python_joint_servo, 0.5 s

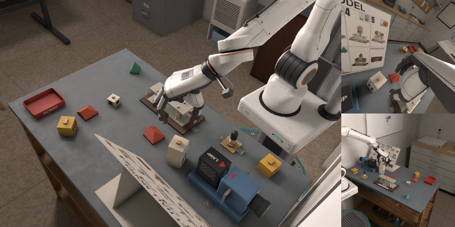R joints 2 -9 126 -47 46 52, 541 -82 160, 0 3 -100, 74 -68 -2, 65, tips 21 23 177, 33 109 178, 9 110 177, -14 57 94, -31 56 85. Torso joints 429. Camera 964 373 849, -44 -52 -73, -80 60 6
arm.servo_j([0.044, -0.152, 2.192, -0.816, 0.795, 0.900])
arm.gripper.move(0.065)
arm.move_thumb(0.021, 0.023, 0.177)
arm.move_index(0.033, 0.109, 0.178)
arm.move_middle(0.009, 0.110, 0.177)
arm.move_ring(-0.014, 0.057, 0.094)
arm.move_little(-0.031, 0.056, 0.085)
torso.move(0.429)

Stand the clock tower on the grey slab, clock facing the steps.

arm.servo_j([-0.162, 0.050, 2.040, -1.064, 1.133, 1.343])
arm.move_thumb(0.022, 0.023, 0.177)
arm.move_index(0.033, 0.110, 0.178)
arm.move_little(-0.030, 0.055, 0.085)
